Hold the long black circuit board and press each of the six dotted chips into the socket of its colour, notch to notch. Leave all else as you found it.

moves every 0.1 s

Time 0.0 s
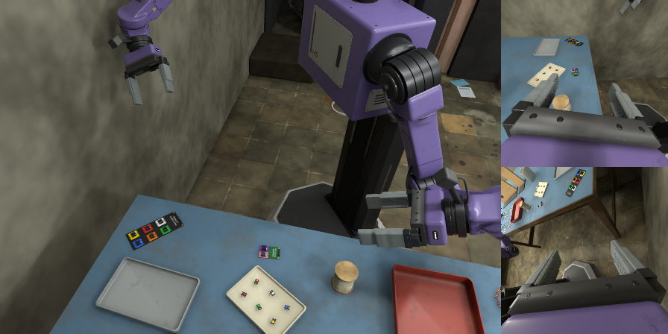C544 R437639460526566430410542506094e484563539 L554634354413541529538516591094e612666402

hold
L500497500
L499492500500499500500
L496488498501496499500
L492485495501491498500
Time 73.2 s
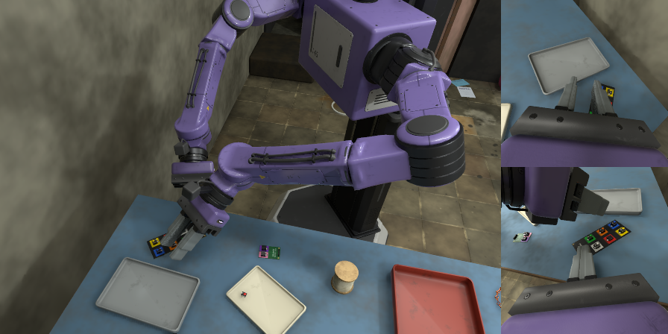C544 R470665376505548412400500494000e490599494 L464658351439562451438500578030e569592353

L563497466498475502500
L564498464498474502500
L564499463497474502500
L559500466497476502500
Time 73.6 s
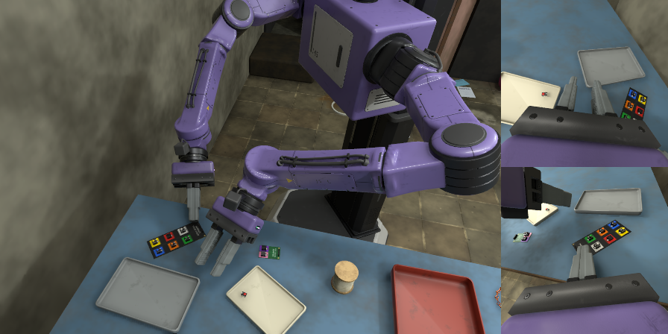C544 R470665376505548412400500494000e490599494 L483657340452560435420500559030e582594351

L552501470498479501500
L541504476498483501500
L531508481498487500500
L519509487499491500500
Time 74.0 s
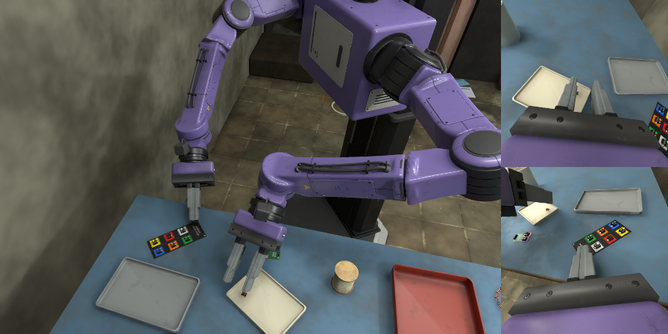C544 R470665376505548412400500494000e490599494 L496658332464558427410500544030e591597351

L510508493
L504506497
hold
hold
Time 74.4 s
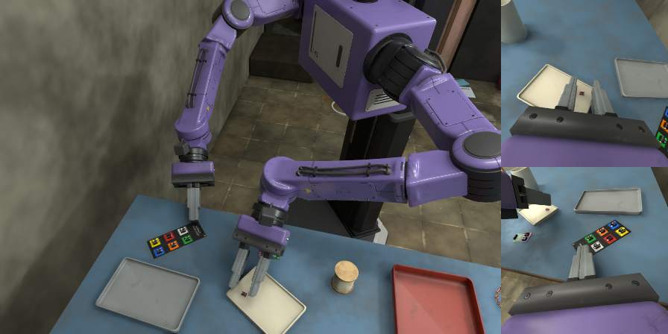C544 R470665376505548412400500494000e490599494 L498660331466558426409500542030e591598351

hold
hold
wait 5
L500504499500500500486
L500507499500499500500
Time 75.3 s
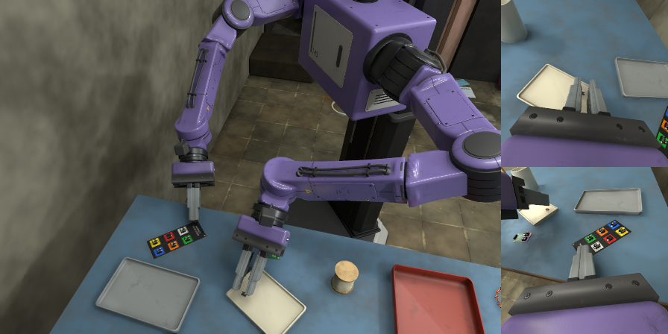C544 R470665376505548412400500494000e490599494 L498660331466558426409500542016e591598351

L500509499
L499509500
L499508500
L499506500
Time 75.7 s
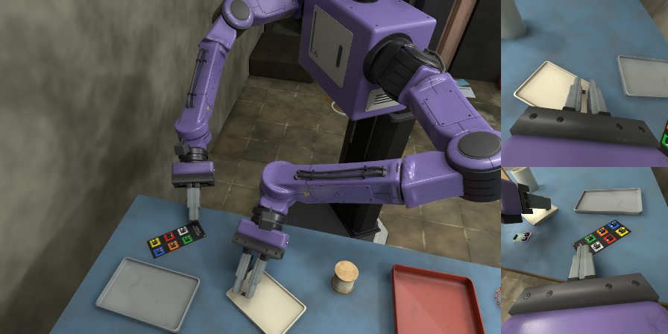C544 R470665376505548412400500494000e490599494 L498663331467557425409500541016e590597351

hold
hold
hold
L500501500500500500484
hold
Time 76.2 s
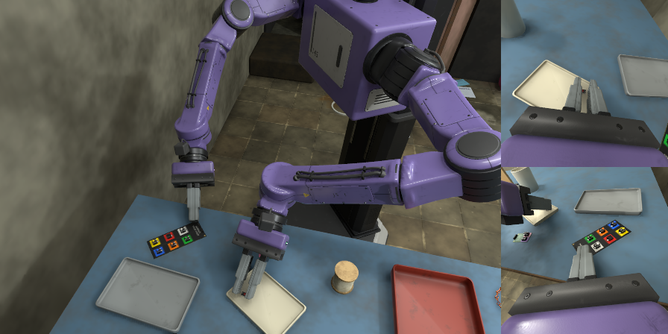C544 R470665376505548412400500494000e490599494 L498663331467557425409500541009e589597351

hold
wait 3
L498496500500501500500
L497492501500503500500
L494489503500507500500
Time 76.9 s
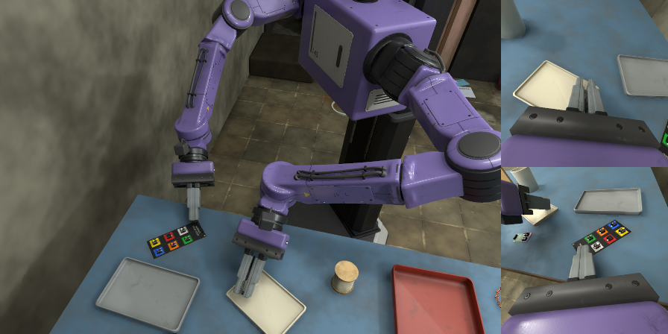C544 R470665376505548412400500494000e490599494 L497663331466557426409500542009e590598351

L492488505500511500500
L488489508500517500500
L485491511500521500500
L483493513500524500500
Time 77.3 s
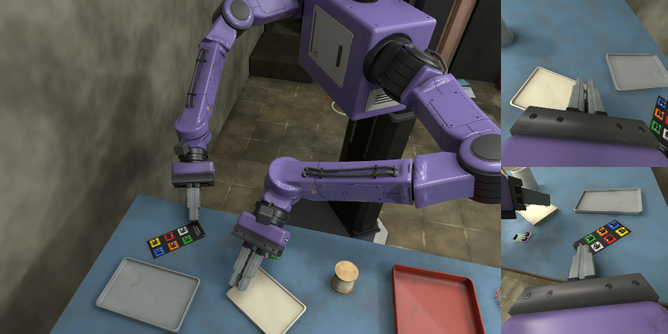C544 R470665376505548412400500494000e490599494 L494659333455558432416500555009e595599351

L482495514500525501500
L482496513500526501500
L482497514500526500500
L482498514500527500500
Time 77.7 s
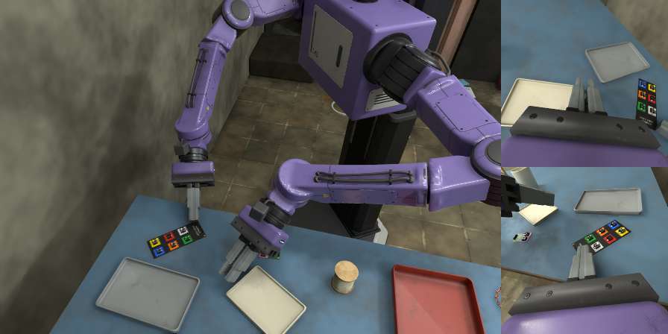C544 R470665376505548412400500494000e490599494 L489658338439557446434500575009e602602352

L482498514500527500500
L482499514500527500500
L482499514500526501500
L482499514501526501500
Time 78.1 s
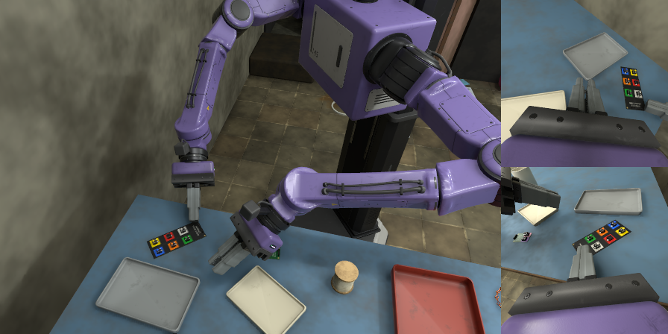C544 R470665376505548412400500494000e490599494 L484657342426558465458501591009e605604353

L483498514501526500500
L483498514501526500500
L483498514500526500500
L483499514500526501500
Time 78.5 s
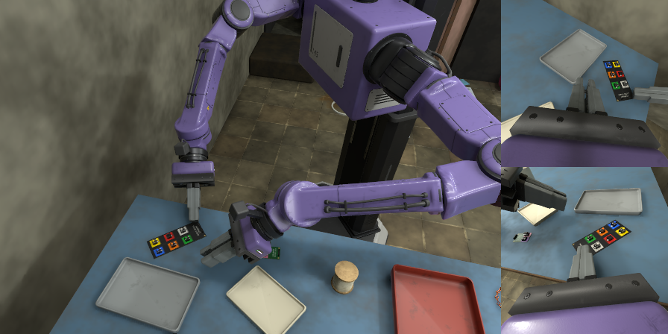C544 R470665376505548412400500494000e490599494 L479657347420558487484500599009e604603352

L483498514500526501500
L483498513500526501500
L483498513500526501500
L482498514500526501500
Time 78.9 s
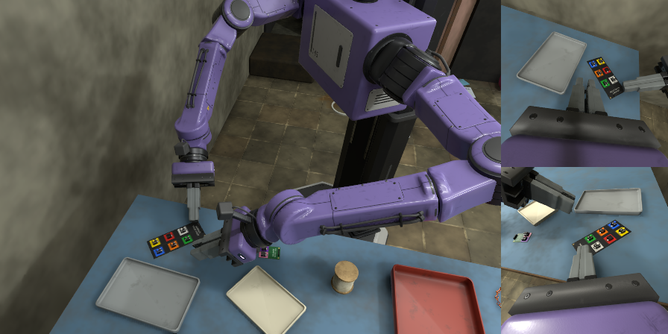C544 R470665376505548412400500494000e490599494 L474657351419558510512500599009e598600351

L482497515500526501500
L482497515501526501500
L483497516501526501500
L483498516501526501500
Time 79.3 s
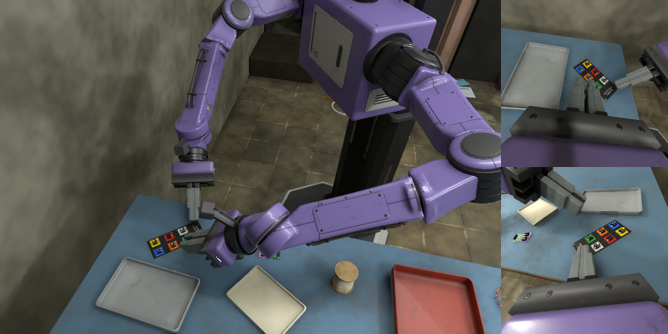C544 R470665376505548412400500494000e490599494 L469656356425558531538500592009e589598351

L483498516500526501500
L483499515500527501500
L484499515500526501500
L484501514501526501500
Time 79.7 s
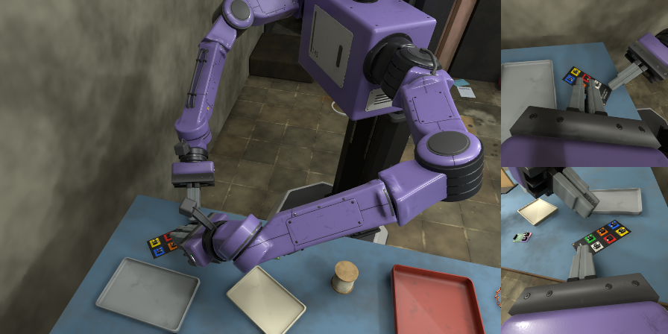C544 R470665376505548412400500494000e490599494 L464656360437558551563500578009e576598351

L485502514501525501500
L486503513500524500500
L487505512500521500500
L489508510500517500500
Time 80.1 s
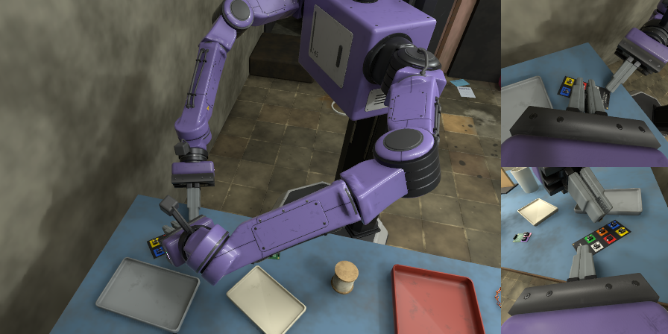C544 R470665376505548412400500494000e490599494 L460656365452558566581500559009e561600355

L492510508500513500500
L494511505500508500500
L497509502500505500500
L498506501
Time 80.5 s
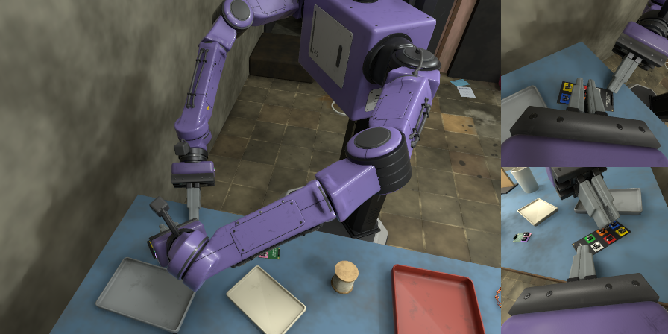C544 R470665376505548412400500494000e490599494 L457659367460557571587500549009e553602359

hold
hold
hold
L500501499
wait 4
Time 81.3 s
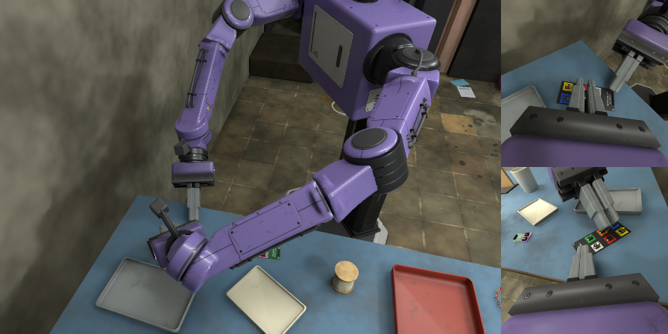C544 R470665376505548412400500494000e490599494 L458660367460557572587500548009e553603359

L497504505
L494506509
L494507509
L496507506
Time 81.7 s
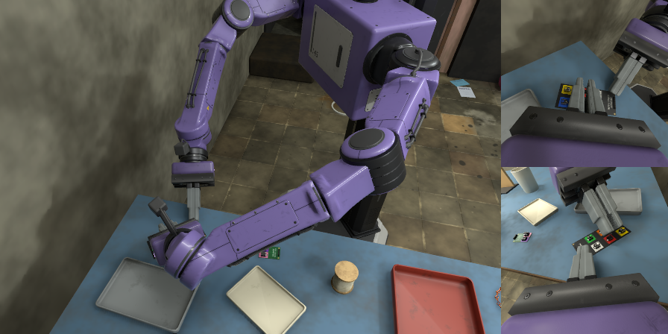C544 R470665376505548412400500494000e490599494 L456662369460558572587500548009e552603359

hold
L499505501
L499504500
L499504500
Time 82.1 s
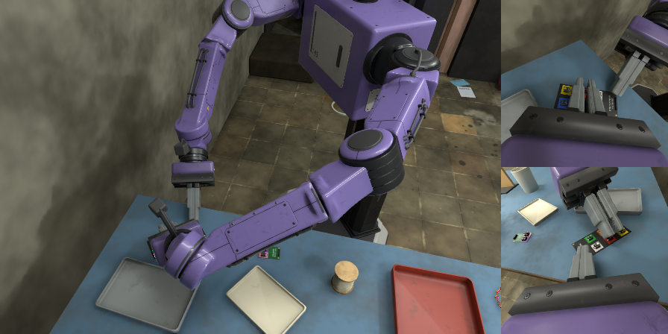C544 R470665376505548412400500494000e490599494 L456663369460557572587500548009e551604360

L499504500
L500505500
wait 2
L500502499
L500500499
L500499499
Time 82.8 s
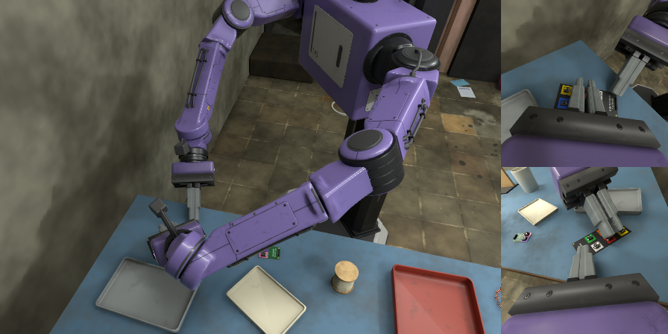C544 R470665376505548412400500494000e490599494 L456663369460557572587500548009e551604360

hold
L500500499
hold
L500503499
L499504499
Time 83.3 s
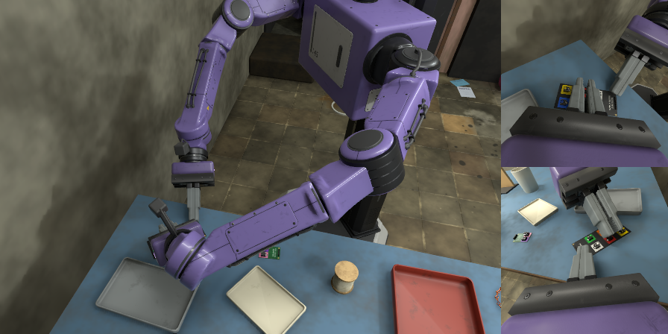C544 R470665376505548412400500494000e490599494 L456663369460558572587500548009e552604360

L499504500
L499505500
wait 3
L499502500
L499500500
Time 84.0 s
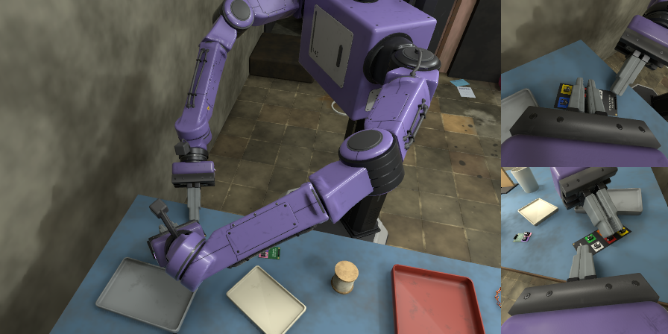C544 R470665376505548412400500494000e490599494 L456663369460557572587500548009e551604360

L499499501
L498498502
L498499501
hold
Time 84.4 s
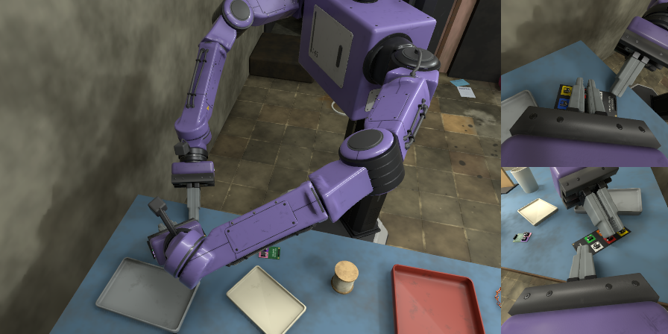C544 R470665376505548412400500494000e490599494 L456662370460558572587500548009e551604360

L499501500
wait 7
L500501500
L500502500
L500503500
L499503500
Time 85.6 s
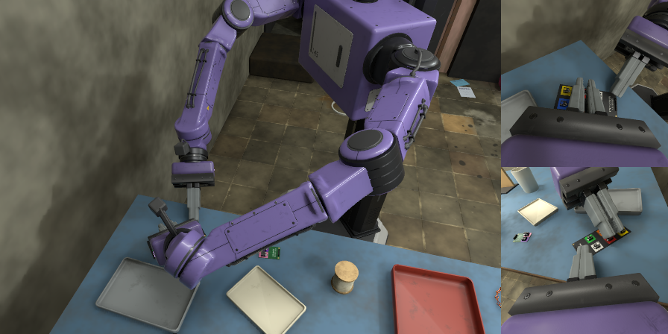C544 R470665376505548412400500494000e490599494 L456663370460557572587500548009e551604360

L499503500
L499503500
hold
hold
L500505500
